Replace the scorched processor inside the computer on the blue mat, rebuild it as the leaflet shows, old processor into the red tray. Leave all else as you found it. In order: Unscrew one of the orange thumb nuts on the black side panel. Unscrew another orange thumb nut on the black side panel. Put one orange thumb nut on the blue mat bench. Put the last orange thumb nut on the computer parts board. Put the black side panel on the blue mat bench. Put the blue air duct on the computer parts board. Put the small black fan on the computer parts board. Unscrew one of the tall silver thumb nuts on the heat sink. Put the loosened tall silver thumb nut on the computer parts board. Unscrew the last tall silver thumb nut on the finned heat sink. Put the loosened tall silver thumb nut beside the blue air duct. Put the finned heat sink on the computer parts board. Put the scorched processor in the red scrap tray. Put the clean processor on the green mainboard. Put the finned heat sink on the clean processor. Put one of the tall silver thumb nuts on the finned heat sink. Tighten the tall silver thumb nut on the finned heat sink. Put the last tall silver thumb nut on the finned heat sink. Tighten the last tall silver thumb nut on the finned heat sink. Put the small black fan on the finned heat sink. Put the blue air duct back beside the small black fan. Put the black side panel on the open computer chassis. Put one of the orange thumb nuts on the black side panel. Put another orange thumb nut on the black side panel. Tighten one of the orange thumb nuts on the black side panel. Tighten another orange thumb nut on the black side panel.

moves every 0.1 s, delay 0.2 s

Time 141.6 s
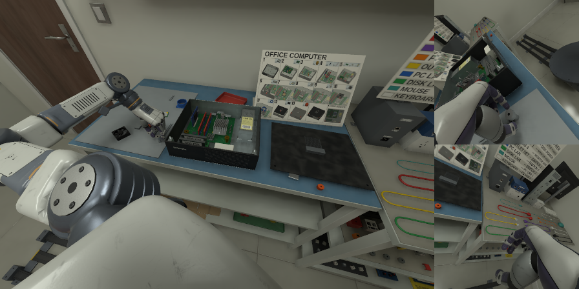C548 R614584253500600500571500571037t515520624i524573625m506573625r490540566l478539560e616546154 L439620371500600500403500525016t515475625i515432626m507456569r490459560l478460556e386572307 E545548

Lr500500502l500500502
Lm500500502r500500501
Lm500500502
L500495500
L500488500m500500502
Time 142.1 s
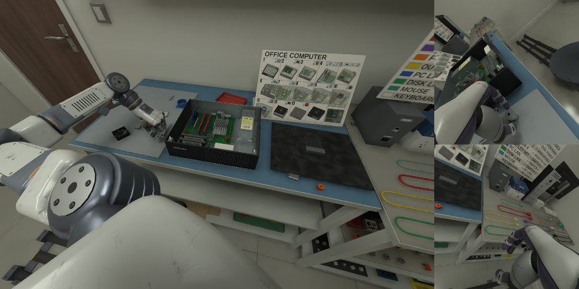C548 R614584253500600500571500571037t515520624i524573625m506573625r490540566l478539560e616546154 L439620371500600500403500525016t515475625i515432626m507456572r490460566l478461560e386572307 E545548

L500476500
L500466500
L502459501500501500500
L506459502500504500500e505497514
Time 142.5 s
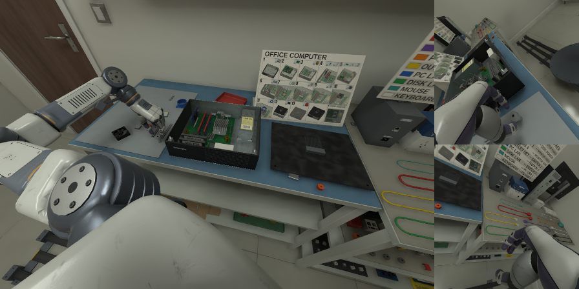C548 R614584253500600500571500571037t515520624i524573625m506573625r490540566l478539560e616546154 L439613371500600500403500525016t515475625i515432626m507456574r490460566l478461560e386571307 E545548

L521467509500513500500
L538477517500524500500
L553488524499532500500
L558496526499535501500
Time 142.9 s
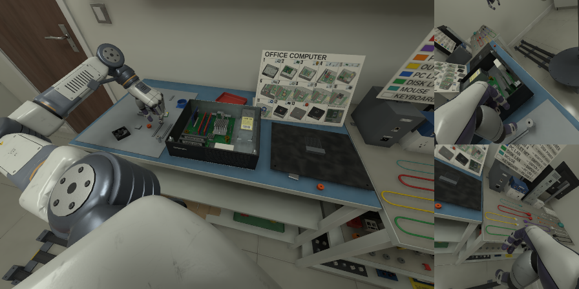C548 R614584253500600500571500571037t515520624i524573625m506573625r490540566l478539560e616546155 L444599374500600501407500536016t515475625i515432626m507456574r490460566l478461560e388569313 E545548

L561499526500536500500
L560500526500537500500
L560500525500537500500
L560500526501537500500
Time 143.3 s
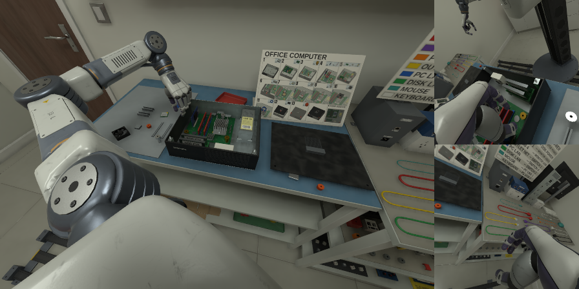C548 R614584253500600500571500571037t515520624i524573625m506573625r490540566l478539560e616546154 L466597383500600500434500575016t515475625i515432626m507456574r490460566l478461560e403558337 E545548

L560500526501536500500e582480539
L559500525501536500500
L556505523501534500500
L548515519500529500500e580497512
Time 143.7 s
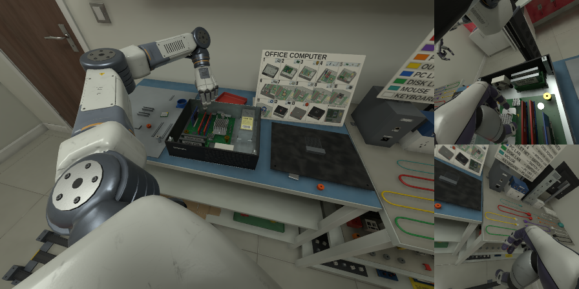C548 R614584253500600500571500571037t515520624i524573625m506573625r490540566l478539560e616546154 L490597394500600499478501597016t515475625i515432626m507456574r490460566l478461560e432549357 E545548

L532525514500520500500e559501505
L516530508501510500500
L504523503
L500511501501501500500
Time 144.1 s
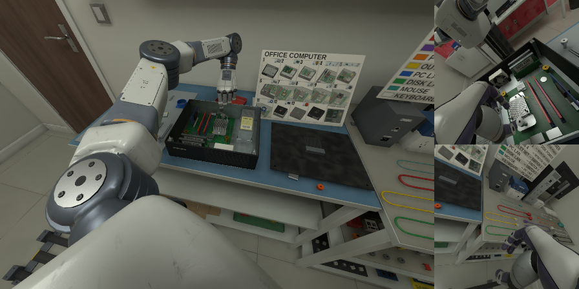C548 R614584253500600500571500571037t515520624i524573625m506573625r490540566l478539560e615546154 L506603401500600499512501599016t515475625i515432626m507456574r490460566l478461560e463547363 E545548

hold
hold
hold
hold
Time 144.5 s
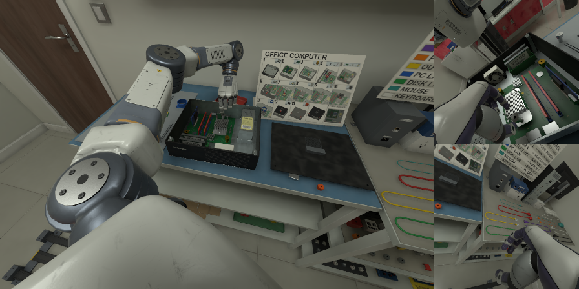C548 R614584253500600500571500571037t515520624i524573625m506573625r490540566l478539560e616546154 L507608401500600500514500599016t515475625i515432626m507456574r490460566l478461560e466550363 E545548

L500511499500500499500
L501521499
L501521499
L501512500t500494500i500505500
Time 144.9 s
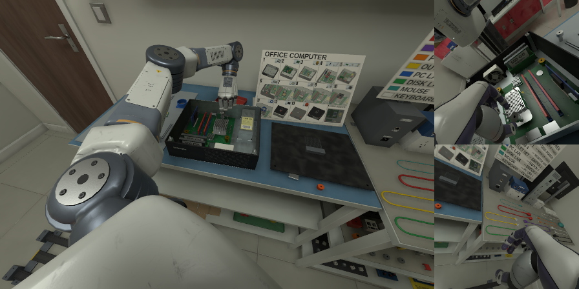C548 R614584253500600500571500571037t515520624i524573625m506573625r490540566l478539560e616546154 L507610401501600500514500599016t515475625i515432626m507456574r490460566l478461560e466550363 E545548

L500505499
Lt500494500i500506500
Lt500494500i500506500
Lt500499499i500506500
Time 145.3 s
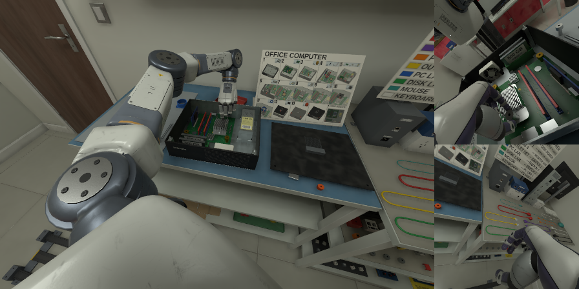C548 R614584253500600500571500571037t515520624i524573625m506573625r490540566l478539560e616546154 L507615401501600500514500599009t515470625i515436626m507456574r490460566l478461560e466553363 E545548

Lt500496499i500502499
Lt501491497i501507497m500500499r500500499l501500499
Lt501485496i502512496m500500497r500500497l501500497
Lt502483495i503514495
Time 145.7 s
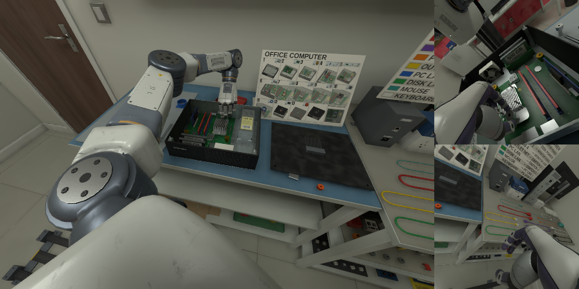C548 R614584253500600500571500571037t515520624i524573625m506573625r490540566l478539560e616546154 L507615401501600500514500599008t515470625i515439626m507456574r490460566l478461560e466553363 E545548

Lm500500497r500500497
Li502514495m500500497r500500497l501500497
Lm500500497
Lm500500497r500500497
Lt502489497i502509497m500500497r500500497l500500498
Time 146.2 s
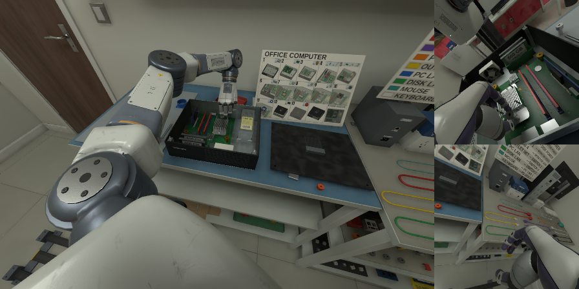C548 R614584253500600500571500571037t515520624i524573625m506573625r490540566l478539560e616546154 L507615401501600500514500599006t515468625i516440625m507456570r490460562l479461556e466553363 E545548

Lt502490498i501508498m500500497l500500498
Lt502489497i502509497m500500497r500499498l500499498
L499500500500487500500i501509497m500500497
L499500501500463500500t502492498i501506498m500499498l500499499e474500500
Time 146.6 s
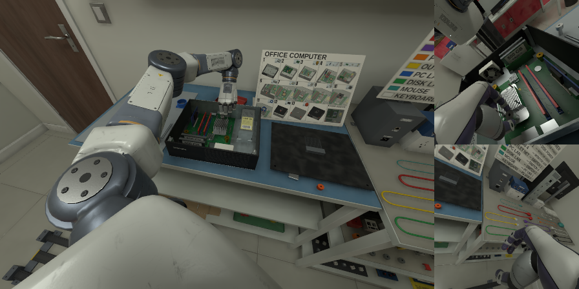C548 R614584253500600500571500571037t515520624i524573625m506573625r490540566l478539560e616546154 L507615401501600500514500599006t515469625i516439625m507456566r491460558l479461553e466553363 E545548

L499500501500443500500t502491497i501507498r499498499l500499499
L499499501499434500500t503489497i501509498e440496493
L499499500499432500500t503488497i501511497l500499499
L499500500499433500500t504487497i502513496m500500499r500499499
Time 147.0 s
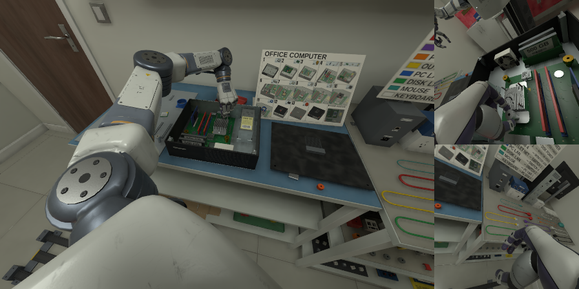C548 R614584253500600500571500571037t515520624i524573625m506573625r490540566l478539560e616546154 L507615401500600501463499593006t514468624i516439625m507455564r490458557l479459552e457553363 E545548

L500500500500436499500t504487496i502514495
L500500501501441499500t504486496e446499477
L500499500501446499500i502514495
L500499500501451499500
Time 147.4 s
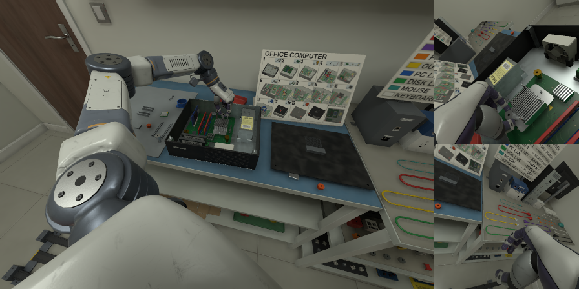C548 R614583253500600500571500571037t515520624i524573625m506573625r490540566l478539560e616546154 L507614401499600499405499531005t514468624i516439625m507455563r490457556l478458551e432552357 E545548

L500500500500456499500
L500500500500458499500
L500500500500460499500
L500500499501461500500
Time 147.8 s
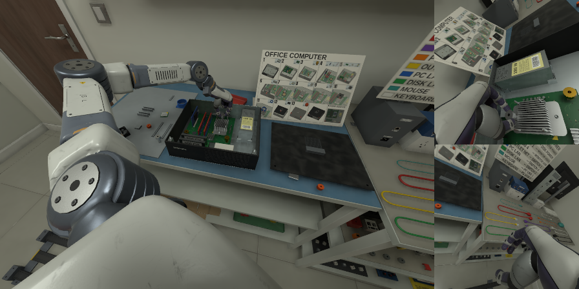C548 R614584253500600500571500571037t515520624i524573625m506573625r490540566l478539560e616546154 L507615401499600499405499468005t515467624i515439625m507455563r490457556l478458551e418553350 E545548

L500499500500460500500
L500499500500458500500
L500500500500455500500
L500500500500452501500t503487496i502513496e524490514
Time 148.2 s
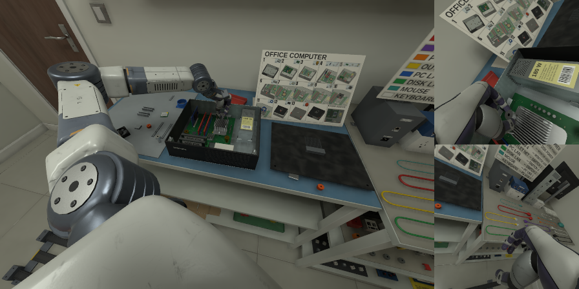C548 R614584253500600500571500571037t515520624i524573625m506573625r490540566l478539560e616546154 L507615401500600499435499424005t515467624i515439625m507455563r490457556l478458551e416553348 E545548

L501500500500447501500t503486495i502514495
L501499500500440501500
L500500500500436501500e557487523
L500500500500433501500
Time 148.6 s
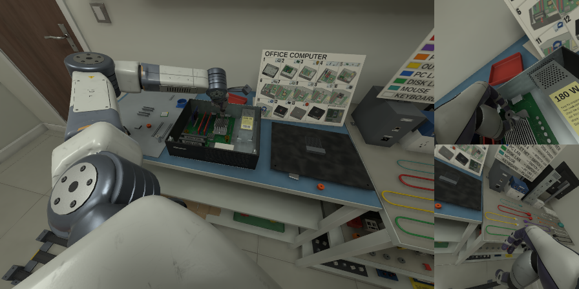C548 R614584253500600500571500571037t515520624i524573625m506573625r490540566l478539560e616546154 L507614401501600499497499400005t515467624i515439625m507455563r490457556l478458551e424550353 E545548

L500499499500433501500e560492516
L501499499499433501500t503485496i502512496
L501495499499448501500t502493498i501506498
L501490499499473501500t500501500i500499500
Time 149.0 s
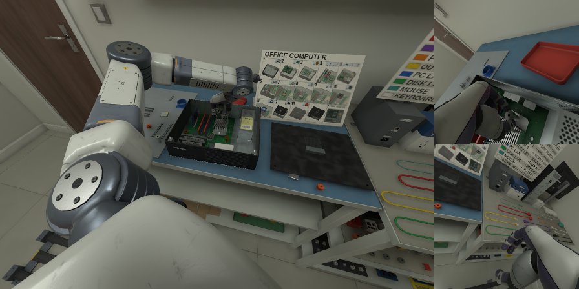C548 R614584253500600500571500571037t515520624i524573625m506573625r490540566l478539560e616546154 L506615401501600501575499434006t515468624i516440625m507455563r490457556l478458551e445547361 E545548

L500488500499508501500t501503500i500498500
L500492500499539500500t500505500i500496500e473492495
L500498500499559500500m500500502r500501502l500501501e455495491
L500501499500566500500i500496500m500503504r500501504l501503503
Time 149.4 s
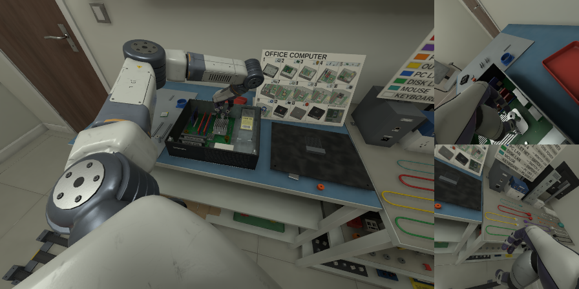C548 R614584253500600500571500571037t515520624i524573625m506573625r490540566l478539560e616546154 L507611401500600500588500453008t515469624i516438625m507455563r490457556l478458551e454546362 E545548

L500501499500567500500m499500507l500502505
L500501499500566499500m499500506r500501506l500501503
L500500500500563499500i499499500m499500506l500500502
L499500500500557499500m500500505r500501505l501500502
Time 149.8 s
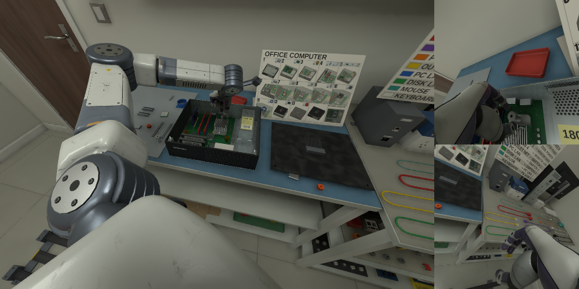C548 R614584253500600500571500571037t515520624i524573625m506573625r490540566l478539560e616546154 L507611401499600499521499402013t515473624i516434625m506456568r490458560l478461555e435547358 E545548

L499500500500553499500m500501503r500500502
L500500500500548499500m500500502r500500502
L500500501500544498500l500500502
L500500501500542498500e495500495
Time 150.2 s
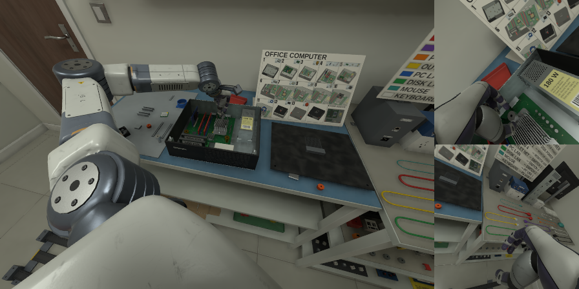C548 R614584253500600500571500571037t515520624i524573625m506573625r490540566l478539560e616546154 L507611401499600499447499415014t515474624i515433625m506457573r490459565l479461557e418552350 E545548

L499500501500542499500l500500502
L500499501500541499500
L500500500500541499500
L500500501500544499500
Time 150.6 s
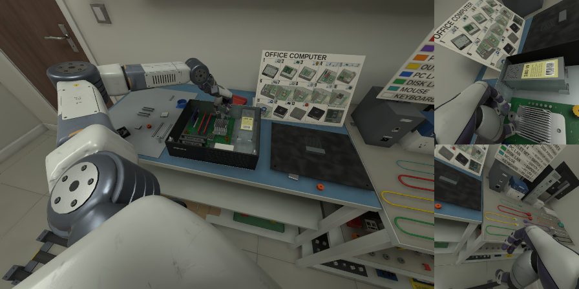C548 R614584253500600500571500571037t515520624i524573625m506573625r490540566l478539560e616546154 L507612401499600500409499458014t515474624i515433625m506457574r490459566l479461559e416553348 E545548

L500501500500549500500
L501500500500553500500
L501500500500559500500e552496523
L501500500500563500500
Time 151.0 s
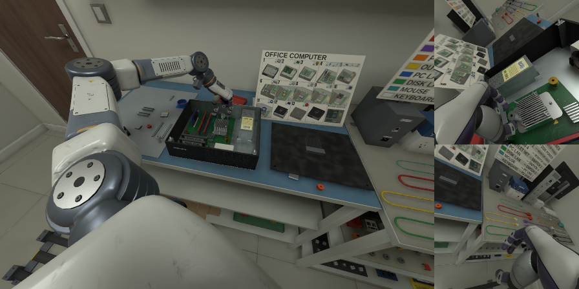C548 R614584253500600500571500571037t515520624i524573625m506573625r490540566l478539560e616546154 L507612401500600500402500518014t515473624i515433625m506457574r490459566l479461559e423553353 E545548

L501500501500566500500
L501500500499566500500e572500515
L500501500500567501500
L500501500500562501500t500495500i500504500
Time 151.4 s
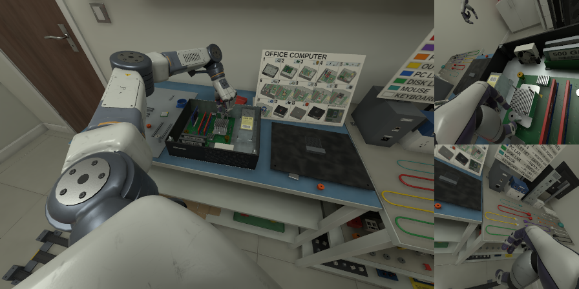C548 R614584253500600500571500571037t515520624i524573625m506573625r490540566l478539560e616546154 L507611401501600500448500585014t515473624i515433625m506457574r490459566l479461559e444552361 E545548

L499506499500539502500
L499510500500516502500i500505500
L498509501t500496500i500505500
Lt501501500i501505500
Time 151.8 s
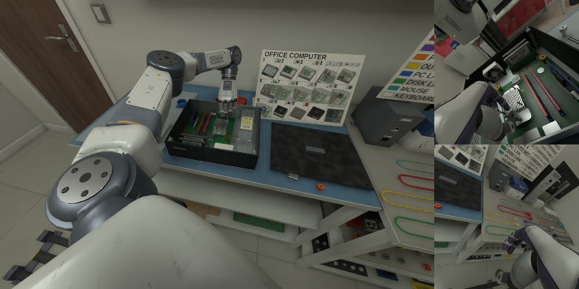C548 R614584253500600500571500571037t515520624i524573625m506573625r490540566l478539560e615546154 L507613401501600499513501599008t515470624i515436625m506457574r490459566l479461559e465553364 E545548

Lt501499500i500501500
Lt501494498i501506498m500500499r500500499l500500499
Lt501487496i501511496m500500497r500500497l500500497
L500501500501485500500t501485495i502514495l501500497
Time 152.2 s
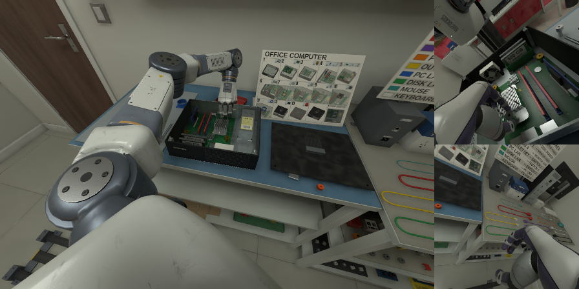C548 R614584253500600500571500571037t515520624i524573625m506573625r490540566l478539560e616546154 L507614401500600499514501599008t515470625i515438626m506457574r490459566l479461559e466554364 E545548

L500500500501461500500t502486496m500500497r500500497e469498499
L499500500501441500500m500500497r500500497l501499498
L499500500500435499500m500500497l500500498e437496492
L500499500500433499500m500500497r500500497l500500498
